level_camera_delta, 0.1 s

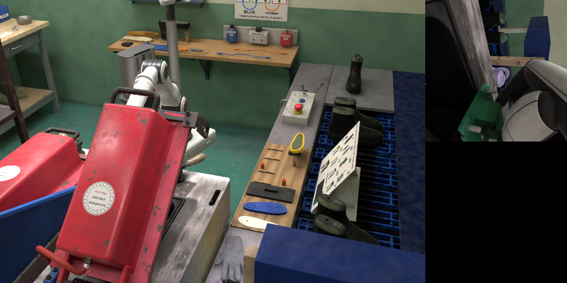R -271 948 1094, -24 68 -69, 95 1 -32, 20, tips 22 37 177, 22 92 178, 10 64 89, -15 61 80, -31 60 72. Base. Camera 1947, -2 52 85, 100 3 0

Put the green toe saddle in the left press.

R500500499500500500485t502525492i504474491r500500500l501499500 B500500500
